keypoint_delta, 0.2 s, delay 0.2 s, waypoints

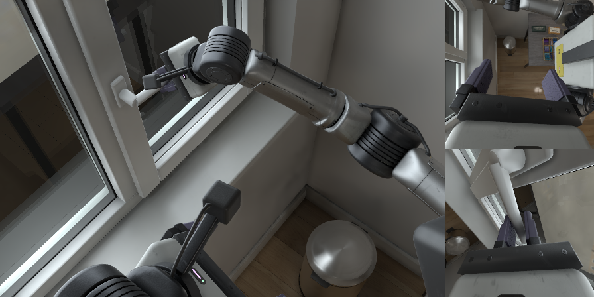R -139 763 634, -67 68 31, -42 -69 59, 20. L -11 515 172, 51 72 48, 66 3 -75, 94. Camera 2167, -4 85 53, 100 4 0

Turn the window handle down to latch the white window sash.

R501546511458462470481493455 L500500499499499501499499501
